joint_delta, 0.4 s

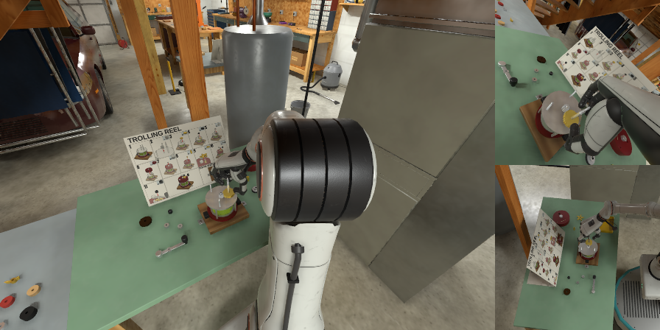R joints 34 4 121 37 50 -104, 535 -159 124, 3 1 -100, 92 39 3, 26, tips 23 33 155, 23 100 156, 9 62 105, -14 57 93, -31 56 82. Torso joints 444. Base. Camera 12 108 722, 64 -43 -63, -56 -83 0

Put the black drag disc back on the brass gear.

R504466452419572561500t500500500i500500500m500500500r500500500l501499502 B500500500
